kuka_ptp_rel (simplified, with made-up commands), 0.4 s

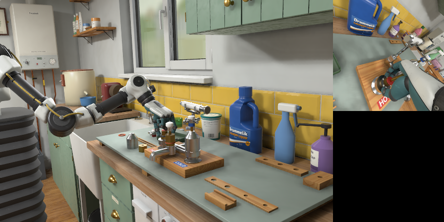R joints 28 31 82 -1 -89 52, 507 -533 129, 0 0 -100, 46 -89 0, 30, tips 15 23 124, 24 68 125, 6 69 125, -10 40 64, -21 39 58. Torso joints 455. Base. Camera -172 -1388 416, 62 76 -18, 77 -64 -4

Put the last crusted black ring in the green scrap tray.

PTP_REL {A1 1.48, A2 0.57, A3 1.47, A4 0.45, A5 -2.71, A6 -0.90}
GRIP(15.1)
SET_thumb({thumb_x 0.0, thumb_y 1.1, thumb_z 0.0})
SET_index({index_x -0.3, index_y -1.3, index_z 0.2})
SET_middle({middle_x 0.0, middle_y -1.4, middle_z -0.3})
SET_ring({ring_x 0.1, ring_y -0.1, ring_z -3.2})
SET_little({little_x 0.3, little_y 0.1, little_z -2.4})
